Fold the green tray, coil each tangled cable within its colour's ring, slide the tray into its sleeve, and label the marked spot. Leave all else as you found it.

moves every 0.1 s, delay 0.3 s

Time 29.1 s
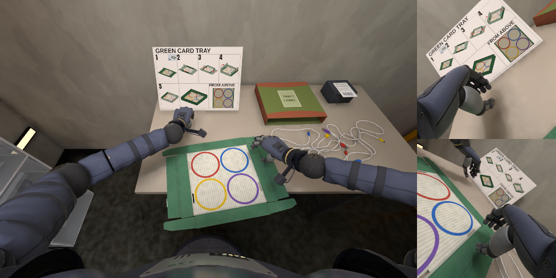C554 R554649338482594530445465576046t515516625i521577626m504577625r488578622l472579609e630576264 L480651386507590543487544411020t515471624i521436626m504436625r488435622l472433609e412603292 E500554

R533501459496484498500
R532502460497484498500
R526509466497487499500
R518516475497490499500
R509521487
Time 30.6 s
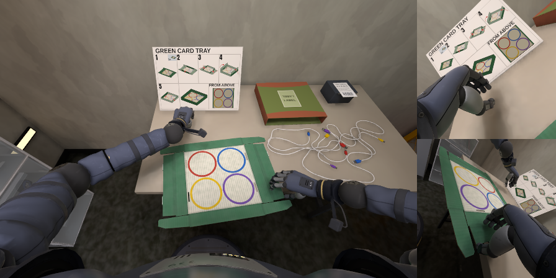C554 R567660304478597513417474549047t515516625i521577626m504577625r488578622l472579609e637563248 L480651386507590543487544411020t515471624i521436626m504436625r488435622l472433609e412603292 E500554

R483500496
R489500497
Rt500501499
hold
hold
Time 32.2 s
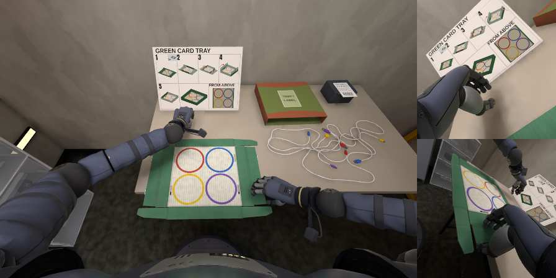C554 R550660299478597513417474549046t515516625i521577626m504577625r488578622l472579609e635570251 L480651386507590543487544411020t515471624i521436626m504436625r488435622l472433609e412603292 E500554

R494483497501502501500 L504502483497513503500t500526499i500474499m500474499r500476500l501481495
R488486495502502502500 L504501483497513503500t500522498m500479499r500476500l501486494
R482491492502503503500 L504502482497513503500i500489498r500485499l500489495
R478496492502503503500 L504502483497513504500
R476499492502504503500 L504502483497513504500e490482506
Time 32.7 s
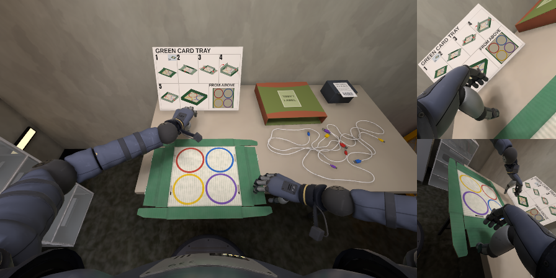C554 R549652298477596514418473550046t515517625i521577626m504577625r488578622l472579609e637565249 L482649378510592538466539414086t515504625i521401626m504403625r487404622l472404606e404597292 E500554

R477499493503504503500 L504501483496513503500
R477501493503504503500 L504502483496512503500
R477503494503504503500e492524498 L504502483497513503500
R477504494503504503500e491525499 L504502483497513504500
R477504494503504503500 L504501483496513504500
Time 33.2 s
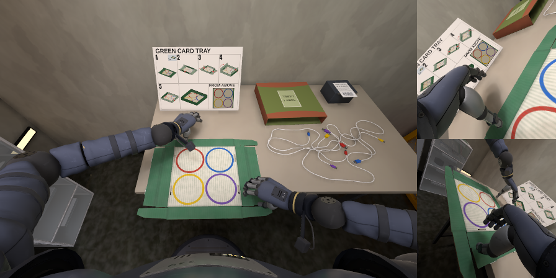C554 R537650294473594520423466554046t515517625i521577626m504577625r488578622l472579609e634576246 L484650368512595529444531423096t515513623i521395624m504394625r487393621l472396602e398589295 E500554

R476503493502504503500 L505501483496513503500
R476502492502504504500 L504501483497513503500
R476501491503503503500 L504502482497513503500
R476500491503503503500 L504502482497513504500
R476498491503504503500 L505502483496513504500
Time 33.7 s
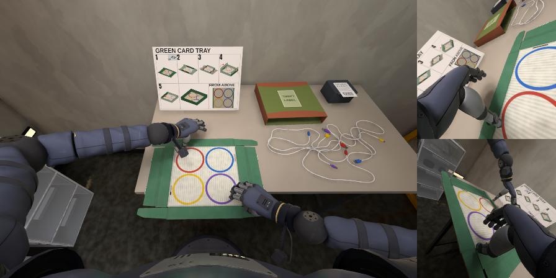C554 R526652292470592526428460557046t515517625i521577626m504577625r488578622l472579609e630587245 L486650360511597522427523435096t515513623i521395624m504394625r487393621l472396602e397580298 E500554

R476498491503504503500 L505502483496513504500
R476496490503504503500 L505501483497512503500
R477495490502504503500e483520492 L505501482497513503500
R477493489502504503500e483519493 L505502482496513503500
R478493490503503503500 L505502483496513504500
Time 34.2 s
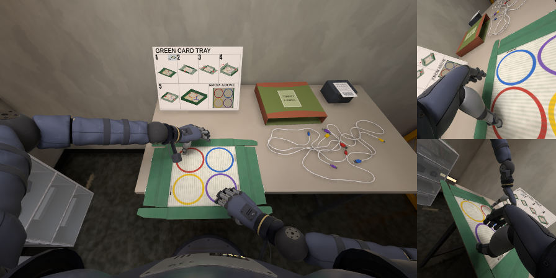C554 R513651288467588533435453560046t515517625i521577626m504577625r488578622l472579609e621601240 L488652350509599514413515454096t515513623i521395624m504394625r487393621l472396602e399568305 E500554

R478495491503503503500 L505502483497513504500
R479497492502504503500 L504501484497512504500
R483499493502503502500 L503501486497510503500e534474511
R488500495502502502500 L503501488498509503500e518488505
R490500497 L503502488498509502500e508497502
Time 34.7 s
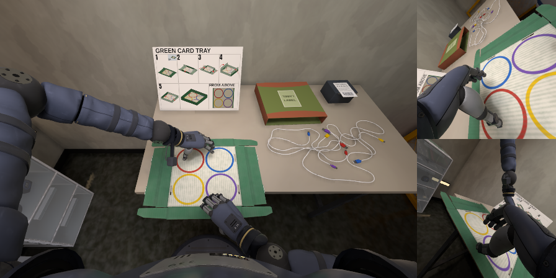C554 R499648282464584540443446562046t515517625i521577626m504577625r488578622l472579609e609613234 L491653340505600506403506478096t515513623i521395624m504394625r487393621l472396602e417546316 E500554

R490500497501501501500 L503502487497509503500e508498502
R491500497501502501500 L504502485497510503500e509497502
R495499498 L503501489498508502500e508498502
Le503501501
hold
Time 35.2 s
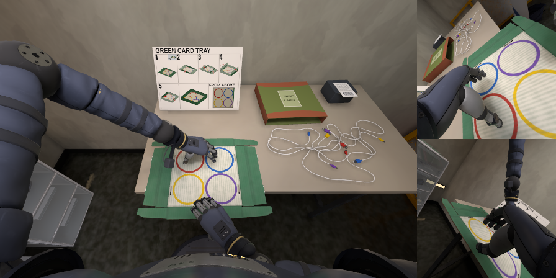C554 R493648280463582544446443562046t515517625i521577626m504577625r488578622l472579609e603617230 L492653332500600502400501495096t515513623i521395624m504394625r487393621l472396602e424542317 E500554

hold
hold
hold
R500500499
hold
